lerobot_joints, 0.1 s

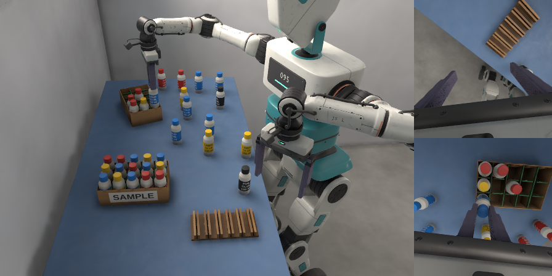R joints 103 67 -91 80 -87 102 21, 475 -470 176, 0 0 -100, -12 -99 0, 26. L joints 144 64 -126 119 115 -92 74, 361 300 214, 0 0 -100, 42 -91 0, 128. Torso joints 365. Base. Camera 872 880 919, -35 -72 -60, -90 44 0
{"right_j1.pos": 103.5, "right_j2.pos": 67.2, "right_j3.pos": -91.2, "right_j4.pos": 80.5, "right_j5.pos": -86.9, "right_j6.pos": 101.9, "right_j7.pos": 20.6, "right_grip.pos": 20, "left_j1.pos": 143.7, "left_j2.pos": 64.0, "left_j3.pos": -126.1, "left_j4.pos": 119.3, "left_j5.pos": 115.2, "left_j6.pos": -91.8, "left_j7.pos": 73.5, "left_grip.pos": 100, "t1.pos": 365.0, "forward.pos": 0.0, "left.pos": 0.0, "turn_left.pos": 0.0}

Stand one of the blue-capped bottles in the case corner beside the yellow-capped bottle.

{"right_j1.pos": 101.4, "right_j2.pos": 67.8, "right_j3.pos": -91.6, "right_j4.pos": 81.4, "right_j5.pos": -87.2, "right_j6.pos": 99.5, "right_j7.pos": 20.9, "right_grip.pos": 0, "left_j1.pos": 143.7, "left_j2.pos": 64.0, "left_j3.pos": -126.1, "left_j4.pos": 119.3, "left_j5.pos": 115.2, "left_j6.pos": -91.8, "left_j7.pos": 73.5, "left_grip.pos": 100, "t1.pos": 365.0, "forward.pos": 0.0, "left.pos": 0.0, "turn_left.pos": 0.0}
